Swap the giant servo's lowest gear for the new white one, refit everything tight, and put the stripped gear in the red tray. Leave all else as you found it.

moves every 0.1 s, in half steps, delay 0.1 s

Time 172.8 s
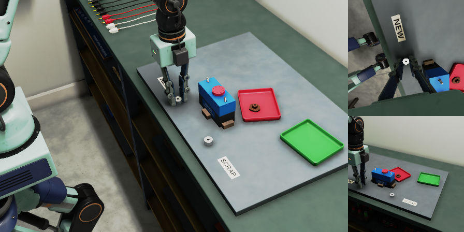C542 R487679469500600500591500541020e431546445

R500450500
R500424500
R507410499
R531418497
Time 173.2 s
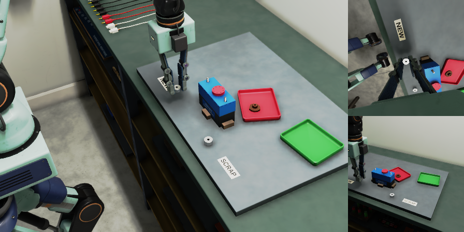C542 R487667469500600500591500541020e425543442

R557438494
R578470493
R583492493
R562506494501500499500
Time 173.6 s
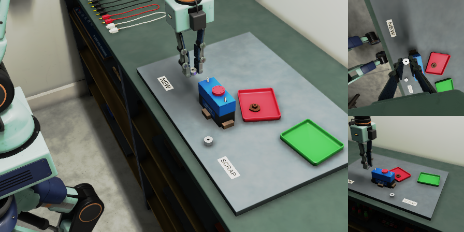C542 R500656468499600500591501541020e426543441

R537512497
hold
R503504500
R500500500
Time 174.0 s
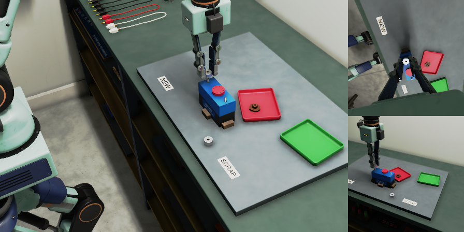C542 R507658467500600500591500541020e433547443

hold
hold
R500502500
hold
R500506500
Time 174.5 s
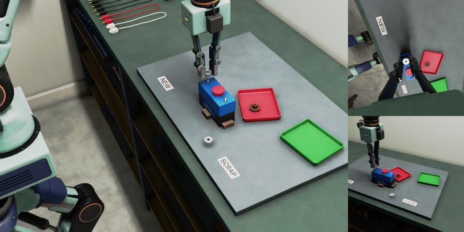C542 R507658467500600500591500541020e433547443

R500510500
R500512500
R500512500
R500510500
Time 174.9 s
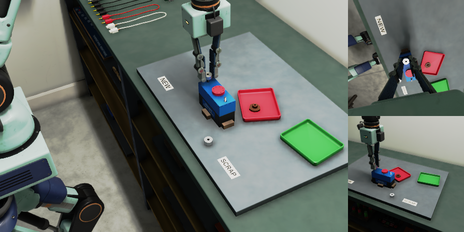C542 R507660467500600500591500541020e434547443

R500510500
hold
R500500500
hold
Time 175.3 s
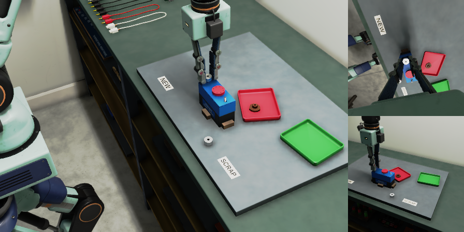C542 R507661467500600500591500541020e434547444

hold
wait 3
R500500500499546501500
R500500500499590501500
R500500500500606500500
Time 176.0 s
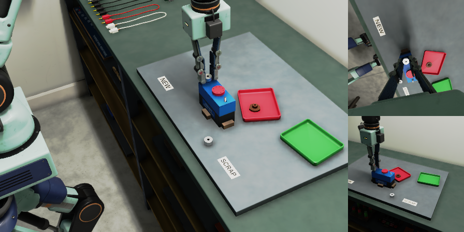C542 R507661467500600500596500528020e434548444

R500500500500602500500
R500500500500572500500
R500500500500538500510
R500500500500518500507
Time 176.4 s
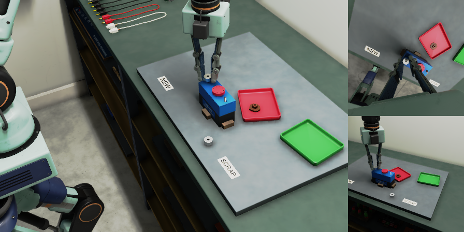C542 R507661467500600500592500461020e433548449

hold
hold
R499500499500490500500
R500500500500450500500
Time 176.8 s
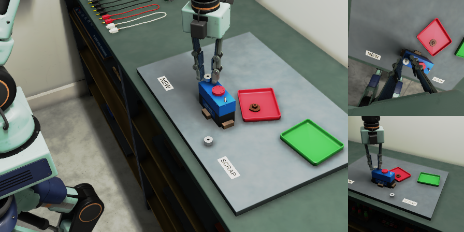C542 R507661467500600500589500454027e432548449

R500500500500408500500
R500500500500388500500
R500500500500384500500
R500500500500382500500
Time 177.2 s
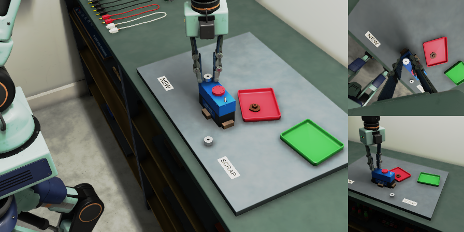C542 R507661467500600500600500509027e433548446

R500500500500382500500
R500500500500384500500
R500500500500384500500
R500500500500386500500
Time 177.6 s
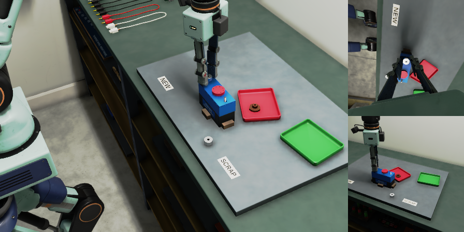C542 R507661467500600500555500583027e435547441

R500500500500386500500
R501500499500384500500
R501500499500382500500
R500500500500386500500e513504473
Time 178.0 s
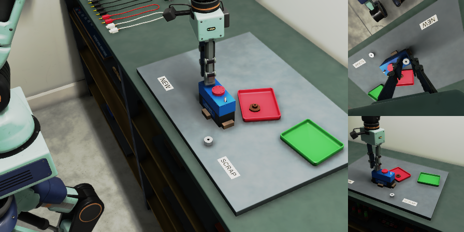C542 R507661467500600500471500596027e437548437

R499500501500384500500
R500500500500384500500
R500500500500386500500
R501500499500382500500
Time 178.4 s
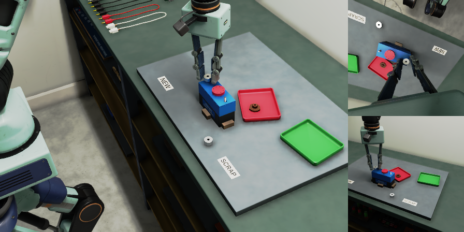C542 R507661467500600500409500541027e439548431

R500500500500384500500
R500500500500384500500
R500500500500382500500
R500500500501384499500
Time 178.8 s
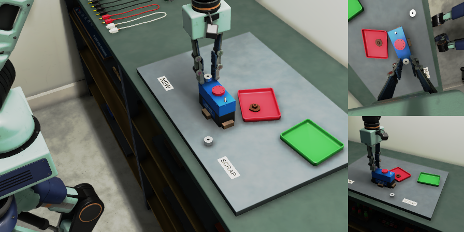C542 R507661467500600500410500456027e442550426

R500500500501394499489
R500500500500434500500
R500500500500474500500
R500500500
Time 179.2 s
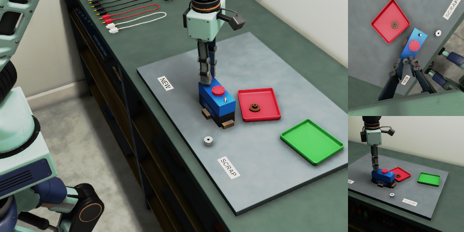C542 R507661467500600500462500407020e444551421

R500500500500508500500
R500500500500550500495
R500500500500592500500
R500500500500610500500
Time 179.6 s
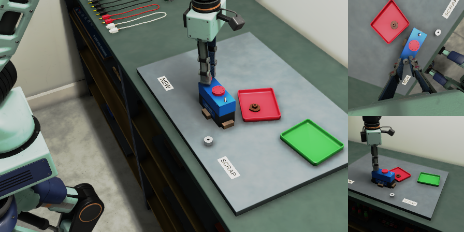C542 R507661467500600500450500413020e443550422

R500500500500612500500e493494521
R500500500500614500500
R500502500501612501500
R501502501500614500500
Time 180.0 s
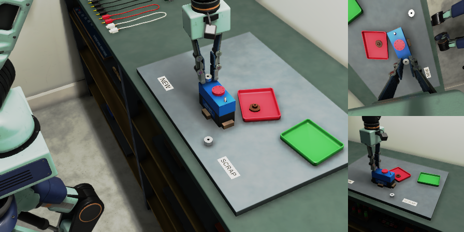C542 R507661467500600500402500480020e441549427

R501502501499614501500
R501502501500612500500
R500502500500612500500
R500502500500614500500
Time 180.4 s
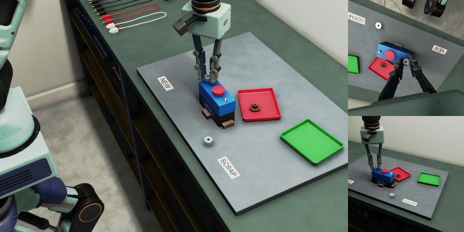C542 R507661467500600500420500561020e439548433

R500502500501616501500
R501502499501614501500
R503502500500612500500
R503502500500616500500
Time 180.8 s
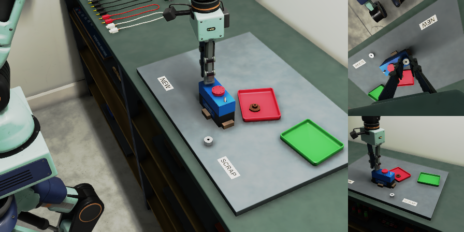C542 R507661467500600500493500600020e437547438

R501502499500616500500
R501502499500616500500
R501502499500612500500
R501502499500612500500
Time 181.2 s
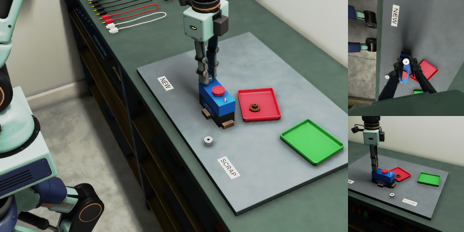C542 R507661468500600501572500569020e435547443

R501502499499614501500
R500502497499614501500e494504517
R500502497499606501500
R499502499500574500500
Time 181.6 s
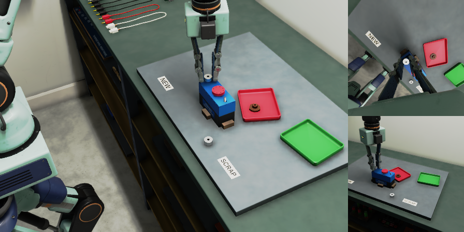C542 R507661468500600501600500490020e433548447

R500502500500542500510
R500502500499516501506
hold
R500500500
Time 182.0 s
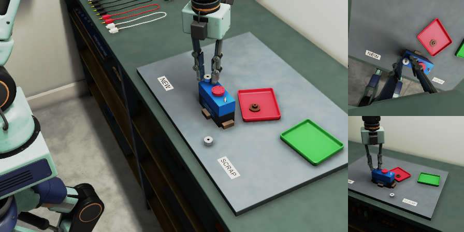C542 R507661467500600500589500454026e433548449

hold
hold
hold
R500500500500452500500
R500500500500402500500
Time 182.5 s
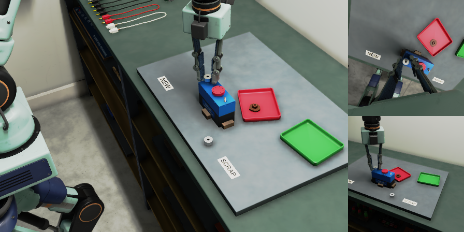C542 R507661467500600500589500454026e433548449

R500500500501384499500
R500500500501386499500
R500500500500386500500
R500500500500386500500
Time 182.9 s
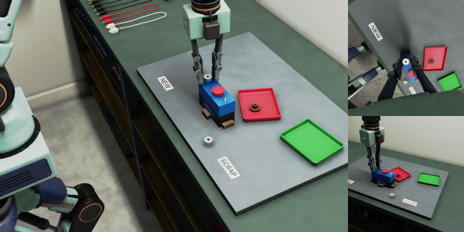C542 R507661467500600500595500532026e434548445

R500500500500384500500
R500500500500382500500
R500500500500384500500
R500500500500384500500
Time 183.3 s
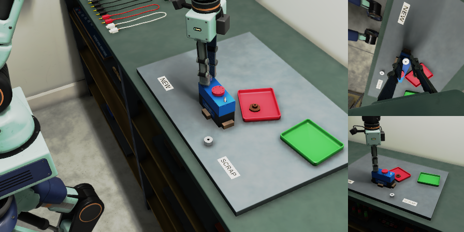C542 R507661467500600500537500593026e436548440

R500500500500384500500
R500500500500384500500
R500500500500386500500e511502472
R500500500500384500500
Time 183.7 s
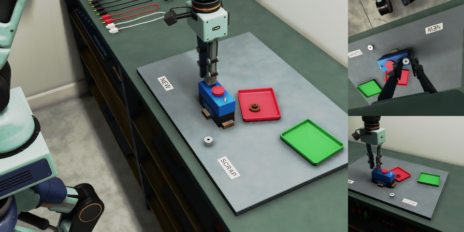C542 R507661467500600500452500588026e438548436

R500500497500384500500
R500500500501382499500
R500500500500386500500
R500500500500384500500
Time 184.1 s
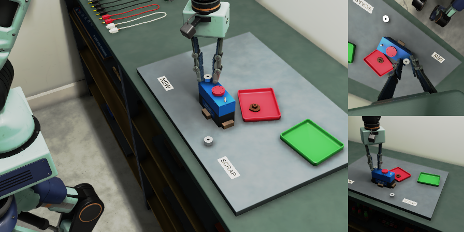C542 R507661467500600500402500519026e440549430

R500500500500386500500
R500500500500386500500
R500500500500386500500
R500500500500392500490
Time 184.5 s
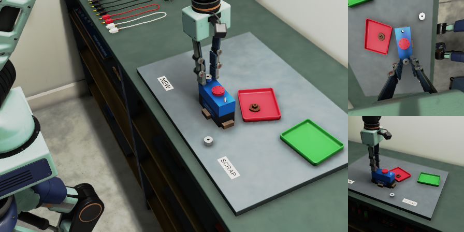C542 R507661467500600500422500437026e443550425

R500500500500432500500
R500500500501476499500
hold
R500500500500508500500
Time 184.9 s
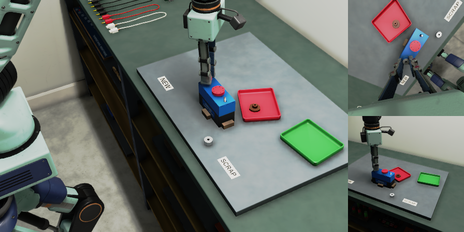C542 R507661467500600500464500407020e444551421

R500500500500548500495
R500500500500592500500
R500500500500612500500
R500500500500612500500
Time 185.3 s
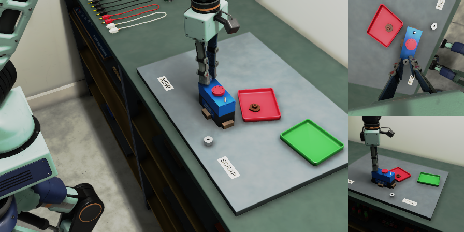C542 R507661467500600500434500425020e443550424

R500500500500612500500
R501500501500612500500
R501500501500614500500
R500500500500614500500
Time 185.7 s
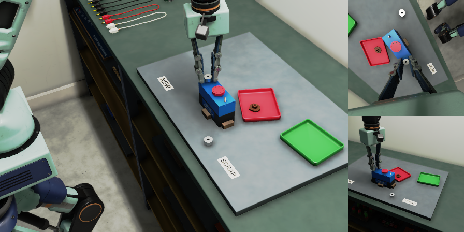C542 R507661467500600500400500501020e440549430

R500500500500614500500e493498516
R500500500500612500500
R500502500501616501500
R500502500500614500500
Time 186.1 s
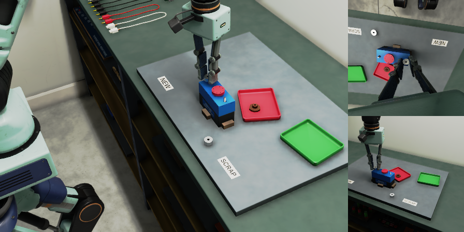C542 R507661467500600500436500576020e438548434

R500502500500614500500
R501502499500612500500
R501502499500612500500
R501502499500616500500
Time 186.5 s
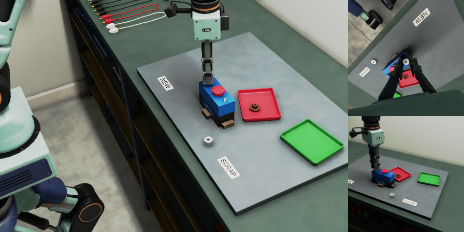C542 R507661467500600500515500599020e436548439

R501502499500614500500
R501502499500614500500
R501502499500612500500
R500502497500616500500
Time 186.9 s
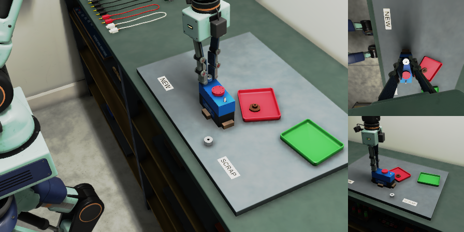C542 R507661468500600500585500553020e435548444

R500502497500614500500
R499502499500610500500
R500502500499578501500
R500502500499542501510
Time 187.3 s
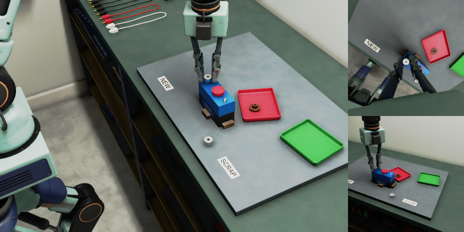C542 R507661467500600501596500472020e433548448

R500502500500516500506
hold
hold
hold
